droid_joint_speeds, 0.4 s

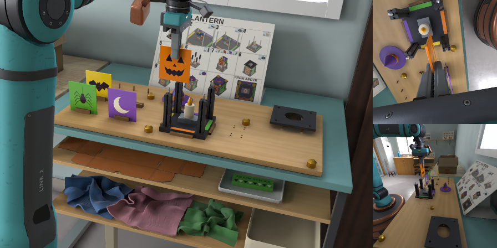R joints 5 3 92 1 84 -99, 687 -57 246, 2 1 -100, -100 -6 -2, 2. Camera -422 -457 607, 86 27 -44, 33 -94 7

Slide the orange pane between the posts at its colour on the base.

[0.12, -0.03, 0.14, 0.00, -0.10, -0.12, 1.00]
